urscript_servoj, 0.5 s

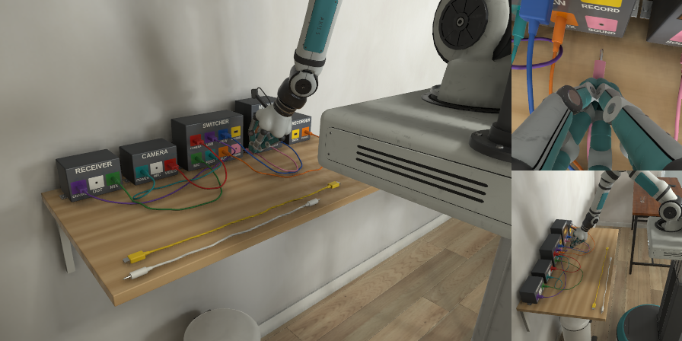R joints 15 46 113 119 19 4, 651 -82 978, 55 14 -82, -56 -67 -49, 3, tips 0 -8 150, 6 -3 151, 11 5 152, 2 8 150, -3 0 149. Torso joints 862. Base. Camera -161 588 1336, 71 -59 -38, -63 -77 1
servoj([0.2581, 0.7984, 1.9635, 2.0826, 0.3254, 0.0697])
rq_move(251)
set_thumb([0.000, -0.008, 0.150])
set_index([0.006, -0.003, 0.151])
set_middle([0.011, 0.005, 0.152])
set_ring([0.002, 0.008, 0.150])
set_little([-0.003, 0.000, 0.149])
set_torso([0.862])
set_base([0.000, 0.000, 0.0000])

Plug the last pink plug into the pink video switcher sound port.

servoj([0.2344, 0.8331, 1.9127, 2.1200, 0.3138, 0.0549])
rq_move(127)
set_thumb([0.000, 0.037, 0.107])
set_index([-0.050, 0.016, 0.083])
set_middle([-0.031, -0.043, 0.081])
set_ring([0.031, -0.042, 0.083])
set_little([0.050, 0.015, 0.085])
set_base([0.000, 0.000, 0.0001])
